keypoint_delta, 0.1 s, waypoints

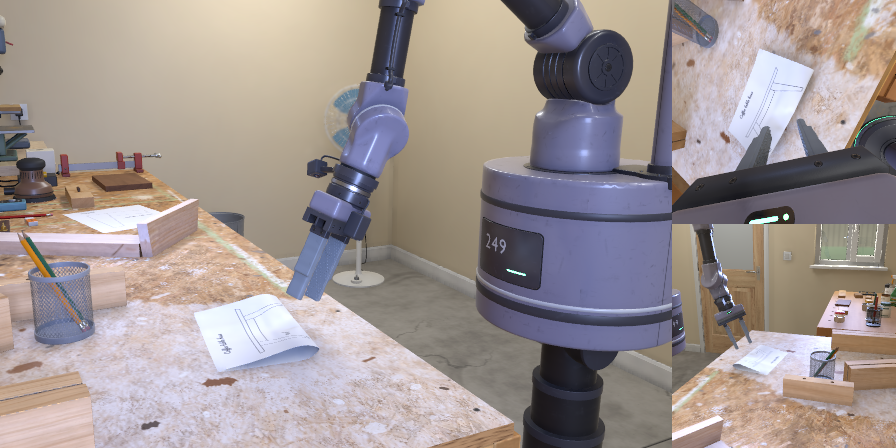R -43 309 918, -40 91 -15, 44 33 83, 45. Camera 368, 0 22 98, 100 0 0

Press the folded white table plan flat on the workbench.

R492490497511505465529511547
